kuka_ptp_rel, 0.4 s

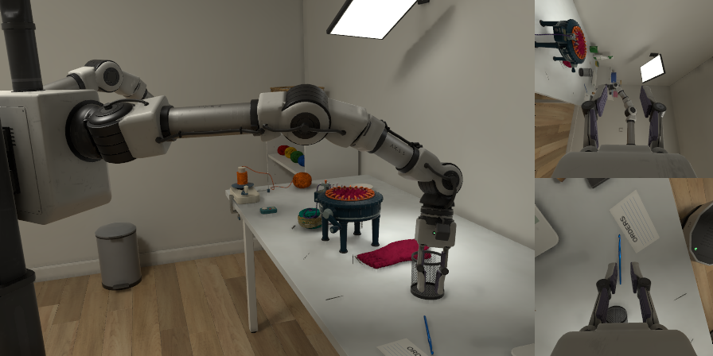R joints 112 67 45 -36 -66 114, 332 -820 125, -25 0 -97, -33 94 8, 22. L joints 112 -9 59 102 -81 -39, 717 -61 400, 10 -99 0, -1 0 100, 54. Torso joints 699. Camera -601 -990 582, 84 49 -24, 50 -87 -4

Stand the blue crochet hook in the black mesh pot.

R: PTP_REL {A1 -5.73, A2 4.57, A3 -2.87, A4 14.78, A5 3.70, A6 -9.74}
L: PTP_REL {A1 -0.05, A2 0.04, A3 -0.06, A4 -0.03, A5 -0.02, A6 0.03}
